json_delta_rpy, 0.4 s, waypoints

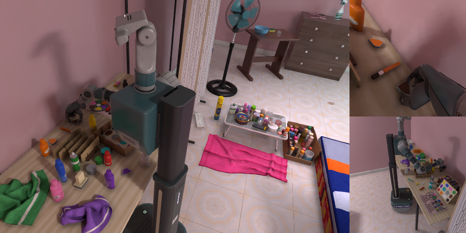R 625 -62 17, 0 0 -100, 78 63 0, 27, tips 15 18 124, 15 76 126, 6 44 74, -10 40 66, -21 39 59. Base. Camera -438 600 988, 40 -68 -61, -82 -56 9

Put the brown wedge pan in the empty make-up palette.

{"arm": {"position": {"x": 0.5, "y": 0.2, "z": -2.2}, "rotation": {"roll": 0.0, "pitch": -0.1, "yaw": -0.2}, "thumb": {"thumb_x": 0.1, "thumb_y": -0.2, "thumb_z": 0.0}, "middle": {"middle_x": -0.4, "middle_y": 0.2, "middle_z": -0.8}, "ring": {"ring_x": -0.1, "ring_y": 0.7, "ring_z": -0.6}, "little": {"little_x": 0.6, "little_y": -0.1, "little_z": -0.9}}, "base": {"forward": -0.1, "left": 0.1, "turn_left": 0.0}}
